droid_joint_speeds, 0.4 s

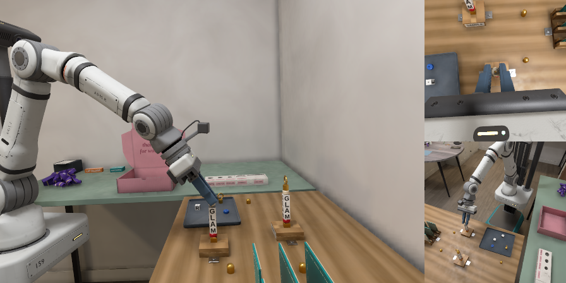R joints 9 22 101 22 27 145, 689 -58 130, 54 9 -84, 16 -99 0, 14. Torso joints 361. Camera 802 -620 329, -18 98 -11, 98 17 -6

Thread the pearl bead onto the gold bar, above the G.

[0.00, 0.01, 0.01, 0.02, -0.02, -0.02, 0.75, 0.000]
